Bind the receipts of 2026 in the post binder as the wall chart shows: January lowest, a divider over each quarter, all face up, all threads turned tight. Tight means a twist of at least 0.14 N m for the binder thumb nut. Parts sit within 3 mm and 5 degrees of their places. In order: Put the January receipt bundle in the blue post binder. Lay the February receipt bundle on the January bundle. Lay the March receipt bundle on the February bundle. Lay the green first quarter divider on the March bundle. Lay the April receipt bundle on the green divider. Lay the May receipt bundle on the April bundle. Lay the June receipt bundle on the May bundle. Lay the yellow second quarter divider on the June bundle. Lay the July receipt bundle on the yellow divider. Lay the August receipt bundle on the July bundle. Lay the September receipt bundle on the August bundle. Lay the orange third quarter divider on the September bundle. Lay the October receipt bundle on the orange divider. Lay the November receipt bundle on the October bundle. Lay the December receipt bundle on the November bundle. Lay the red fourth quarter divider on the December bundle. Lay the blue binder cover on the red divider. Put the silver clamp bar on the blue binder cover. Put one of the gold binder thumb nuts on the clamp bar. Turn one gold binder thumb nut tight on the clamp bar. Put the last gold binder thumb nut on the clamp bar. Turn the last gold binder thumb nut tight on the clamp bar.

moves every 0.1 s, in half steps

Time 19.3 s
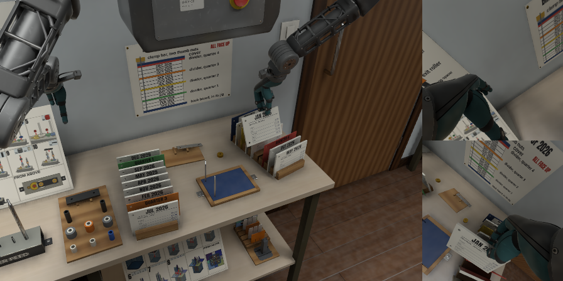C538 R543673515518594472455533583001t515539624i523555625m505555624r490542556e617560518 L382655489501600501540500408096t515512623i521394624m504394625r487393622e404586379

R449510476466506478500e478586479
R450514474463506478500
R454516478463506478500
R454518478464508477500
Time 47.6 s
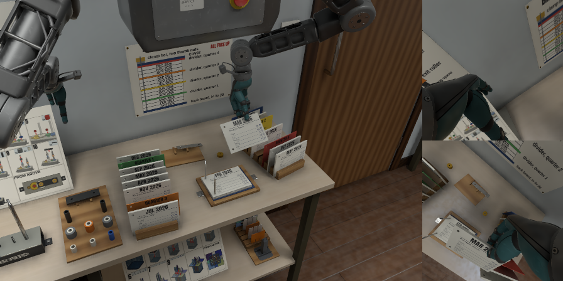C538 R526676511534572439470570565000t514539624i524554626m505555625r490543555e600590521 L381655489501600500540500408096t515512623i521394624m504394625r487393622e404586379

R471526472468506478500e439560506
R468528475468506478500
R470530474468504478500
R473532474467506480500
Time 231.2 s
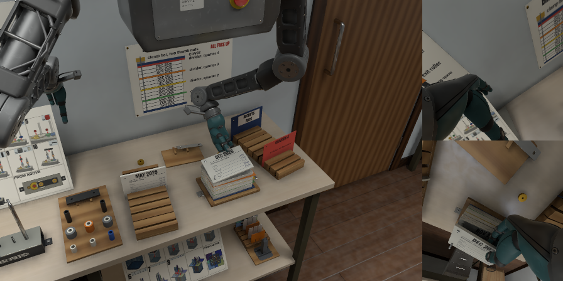C538 R511699493541509409515597517014t515532624i523561626m506561625r490541562e557620504 L382655489501600501540500408096t515512623i521394624m504394625r487393622e404586379

R500498503r500500503
R497498509
R495500514
R489500523
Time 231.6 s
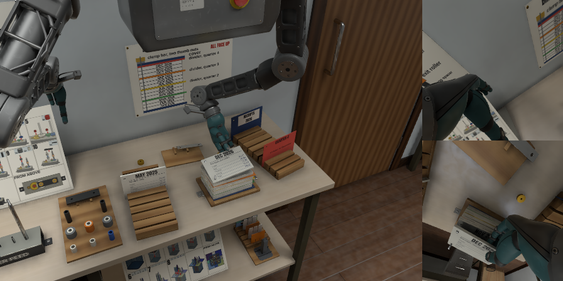C538 R510699495541509409515597517014t515533624i524561626m506563625r490541566e556620504 L382655489501600501540500408096t515512623i521394624m504394625r487393622e404586379

R487496529m500498500
R484484534
R485476533
R491480521
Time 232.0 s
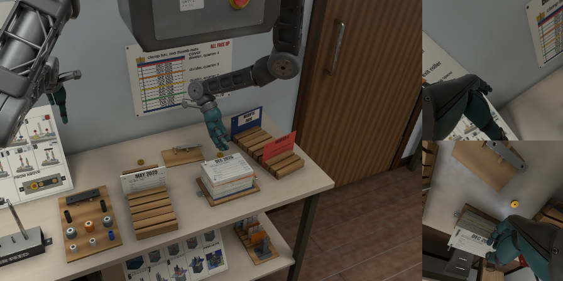C538 R508697500541509409515597516013t515533624i524561626m506561625r490541566e554620508 L381655489501600501540500408096t515512623i521394624m504394625r487393622e404586379

hold
hold
hold
hold
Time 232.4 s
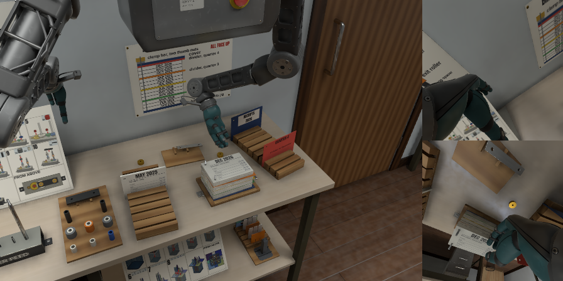C538 R507695502541509409515597516013t515533624i524561626m506561625r490541566e553620508 L382655489501600501540500408096t515512623i521394624m504394625r487393622e404586379

R499488501513496510500t500503499i500497499m500499499
R497474503526494519500t501508498i499494499m500497499r500500498
R499466501533492523500t500503499i500497499m500499500r500499500e570486490
R501466501532492522500t500507498i499497499m500497499r500500499
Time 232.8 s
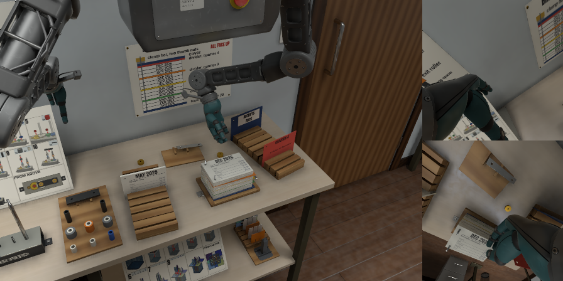C538 R507691503543530415502594534005t516538623i523557625m506559625r490540565e562618506 L382655489501600501540500408096t515512623i521394624m504394625r487393622e404586379

R507470504532492522500t499496501i500502500m500501501r500500501
R516474504532492522500t500501500i500499500m500499500
R528478505534492519500t501505499i500497499m500497499r500500498
R540482508536490515500t500498501i500502500m500500501r500500501
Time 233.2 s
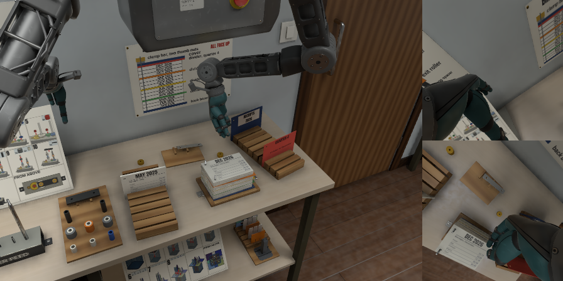C538 R511687505542555428487582555000t516540623i523555624m506557624r490540564e576613504 L381655489501600501540500408096t515512623i521394624m504394625r487393622e404586379

R553486509537488510500i500503501m500501501
R562492510537488508500
R568494510538488506500
R572496511538488506500
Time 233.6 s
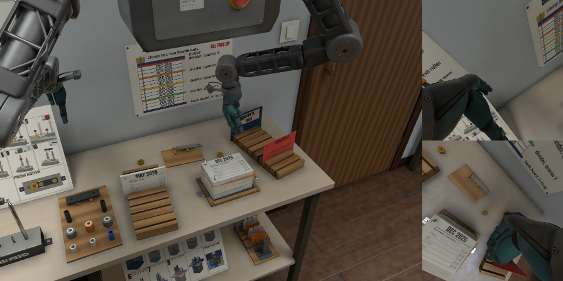C538 R523686508544574449477564574008t515535624i523559626m506559625r490540566e592604503 L382655489501600501540500408096t515512623i521394624m504394625r487393622e404586379

R574496510537490510500
R574498510533490515500
R574498512529490522500
R571500515526490528500
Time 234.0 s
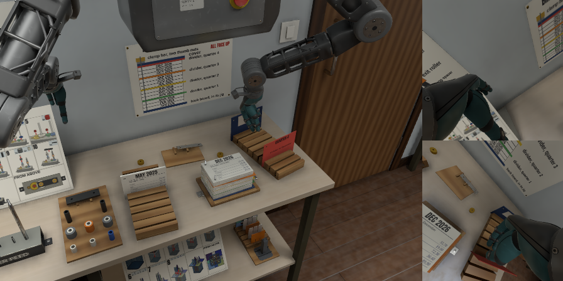C538 R538686512537588471465542584009t515535624i523559626m506559625r490540566e607589504 L381655489501600501540500408096t515512623i521394624m504394625r487393622e404586379

R572500514525490532500
R571500512523490533500
R571500512523490533500
R570504514522490532500
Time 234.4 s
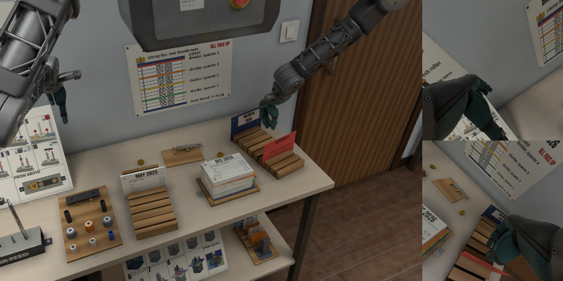C538 R552687515517598489451518586009t515535624i523559626m506559625r490540566e616569508 L382655489501600501540500408096t515512623i521394624m504394625r487393622e404585379

R567512511523490531500
R564524511526492528500
R558538509529492525500e499516475
R548546507529492522500
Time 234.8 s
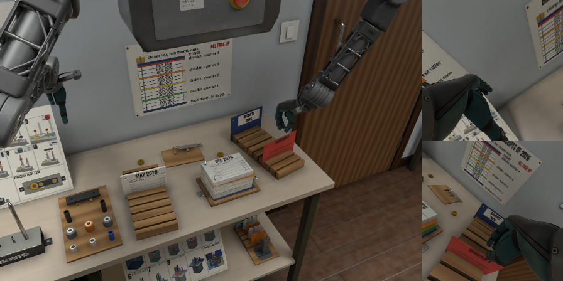C538 R564692518498600508445493583009t515535624i523559626m506559625r490540566e618565507 L382655489501600501540500408096t515512623i521394624m504394625r487393622e404585379

R527532504519494515500
hold
hold
hold
hold
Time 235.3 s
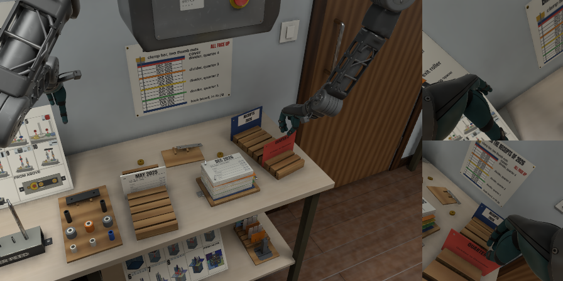C538 R566695519493599513444486581009t515535624i523559626m506559625r490540566e618569504 L382655489501600501540500408096t515512623i521394624m504394625r487393622e404585379

R496506502501502499500
R494514503
R496524502
R499528501
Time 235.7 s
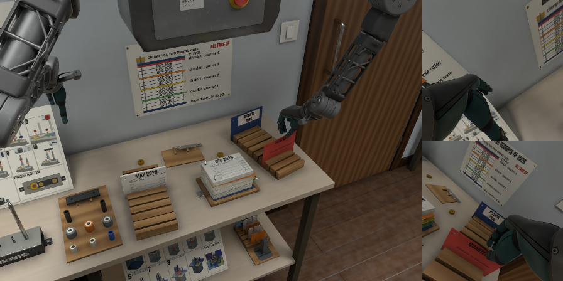C538 R565697519494599514444485582009t515535624i523559626m506559625r490540566e617571502 L381655489501600500540500408096t515512623i521394624m504394625r487393622e404585379

R500526500
R500518497
R501512499
R501508499
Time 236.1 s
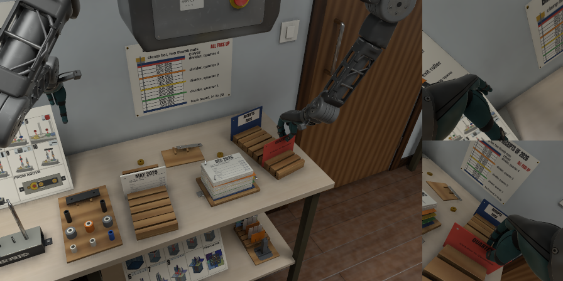C538 R565702519494599514444485582009t515535624i523559626m506559625r490540566e616575500 L382655489501600501540500408096t515512623i521394624m504394625r487393622e404585379

hold
hold
R500500500t500505500i500495500m500495500
hold
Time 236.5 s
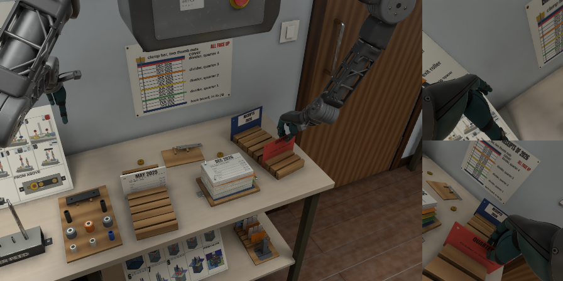C538 R565702519494599514444485582007t515536624i523558626m506558626r490540566e615575500 L382655489501600501540500408096t515512623i521394624m504394625r487393622e404585379

Rt500505500i500494500m500494500
Rt500504500i500495500m500495500
Rt500504499i500497499m500498499
Rt501513495i499494497m499495496r500500497
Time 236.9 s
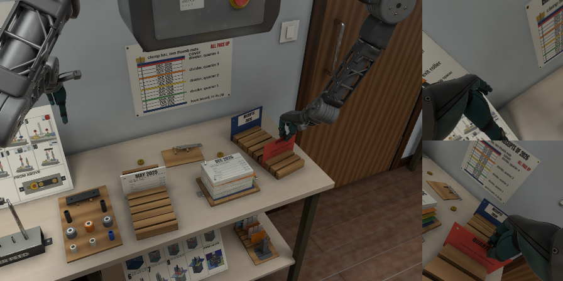C538 R565702519494599514444485582000t515539625i524553626m507553626r490540566e615575500 L382655489501600501540500408096t515512623i521394624m504394625r487393622e404585379

Rt503521490i498491495m499491494
Rt503522490i497490495m499490494r500500497
Ri497489496m499489495r500500497
Rr500500497
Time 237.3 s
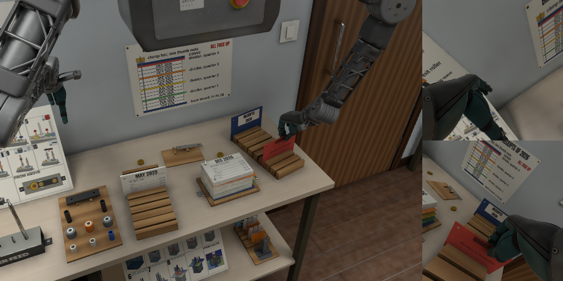C538 R565702519494599514444485582000t515541624i524553625m506553625r490540562e615575500 L382655489501600501540500408096t515512623i521394624m504394625r487393622e404585379

Rr500500497
Ri497489495r500500497
hold
Rr500501497
R500488500
